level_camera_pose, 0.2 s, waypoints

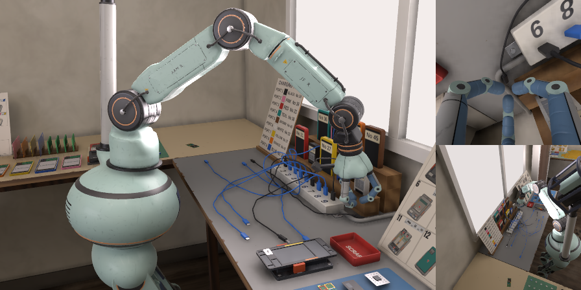R 349 465 966, 17 98 5, 71 -16 69, 14, tips 0 -15 133, 13 8 133, -13 7 133. Base. Camera 515, -1 29 96, 100 4 0
R587616492517598505571484569014t500500500i500500500m500500500 B500500500

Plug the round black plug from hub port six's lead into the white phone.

R587618491518598505570484569014
